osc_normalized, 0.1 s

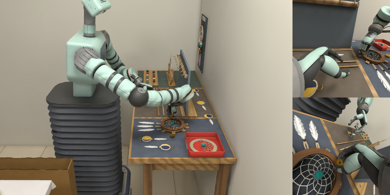R 485 -128 36, 0 -2 -100, -45 89 -2, 17, tips 12 24 104, 21 54 105, 6 55 105. L 366 15 79, 18 -72 -67, -97 -25 0, 20, tips 13 -17 105, 13 -62 105, 5 -36 62. Base. Camera 345 -1509 798, 0 91 -42, 100 0 0

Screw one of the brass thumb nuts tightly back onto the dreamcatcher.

[0.000, 0.000, 0.000, -0.001, -0.005, -0.346, 0.95, 0.000, 0.000, 0.000, 0.000, 0.000, 0.000, 0.000, 0.000, 0.000, 0.000, 0.000, 0.000, 0.000, 0.000, 0.000, 0.51, 0.000, 0.000, 0.000, 0.000, 0.000, 0.000, 0.000, 0.000, 0.000, 0.000, 0.000, 0.000]
